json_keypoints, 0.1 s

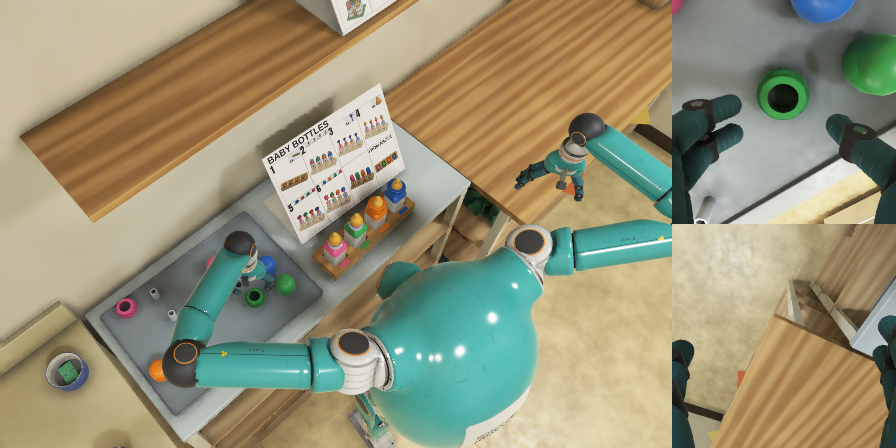R 151 -429 281, 0 0 -100, 75 66 0, 126, tips 0 -75 146, 12 74 147, -12 74 147. L 381 313 82, -1 0 -100, -52 -86 1, 60, tips 0 39 145, 12 -38 147, -12 -38 146. Base. Camera -221 445 1453, 41 -27 -87, -52 -85 2
{"right": {"points": [150.1, -428.9, 401.4, 95.8, -477.7, 281.4, 205.4, -381.1, 281.4], "thumb": [0.0, -74.9, 145.6], "index": [11.5, 73.6, 146.7], "middle": [-11.5, 73.6, 146.7]}, "left": {"points": [382.1, 312.9, 202.5, 360.4, 278.4, 82.7, 401.5, 346.7, 82.2], "thumb": [0.0, 39.1, 145.1], "index": [11.5, -37.7, 146.5], "middle": [-11.5, -37.6, 146.2]}, "base": [0.0, 0.0, 0.000]}

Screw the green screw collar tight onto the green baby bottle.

{"right": {"points": [150.1, -428.8, 401.4, 95.8, -477.6, 281.4, 205.4, -381.0, 281.4]}, "left": {"points": [382.1, 312.9, 192.5, 360.3, 278.3, 72.7, 401.6, 346.8, 72.2], "thumb": [0.0, 38.5, 145.1], "index": [11.5, -37.2, 146.6], "middle": [-11.5, -37.9, 146.2]}, "base": [-0.1, 0.0, 0.000]}
